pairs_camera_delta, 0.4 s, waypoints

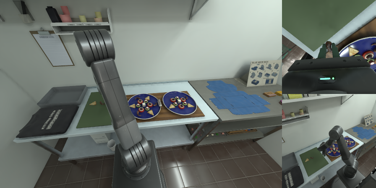R -200 108 811, 0 74 67, 50 -58 65, 18. Base. Head -7 42. Camera 718, 0 -74 -67

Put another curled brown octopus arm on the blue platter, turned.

position x=+143 y=-3 z=+1 rotation rx=+0.3 ry=+8.4 rz=+7.5 grip=-2 | base forward=+0 left=+0 turn_left=+0.0 | head pan=+0.1 tilt=+0.0
